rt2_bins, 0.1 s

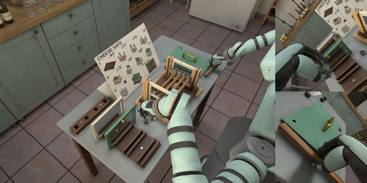R 437 -420 28, 0 -1 -100, 100 -7 0, 9, tips 13 28 104, 20 50 106, 6 50 105. L 457 301 277, 0 0 -100, -100 0 0, 18, tips 12 -24 105, 20 -55 105, 5 -55 105. Base. Camera 231 660 917, 40 -52 -76, -79 -61 0

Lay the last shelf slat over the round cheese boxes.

0 132 136 140 128 128 128 255 128 128 128 128 128 128 128 128 128 128 128 128 128 128 128 198 128 128 128 128 128 128 128 128 128 128 128 128
